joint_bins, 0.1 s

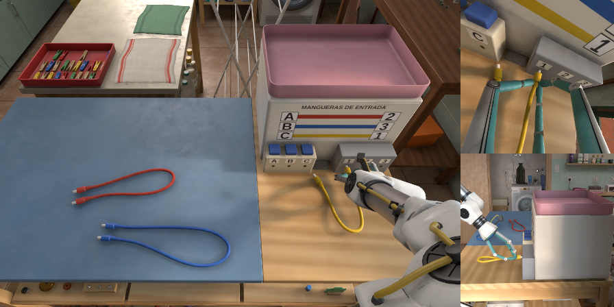R joints 0 126 -40 102 141 -2 77, 515 -737 43, 66 -17 -74, -26 -97 0, 6, tips 0 -14 197, 6 6 197, 0 5 195. Torso joints 260. Camera 90 -315 771, 61 -7 -79, -12 -99 0

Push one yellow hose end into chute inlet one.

128 128 129 127 128 127 128 72 128 128 128 128 128 128 128 128 128 128
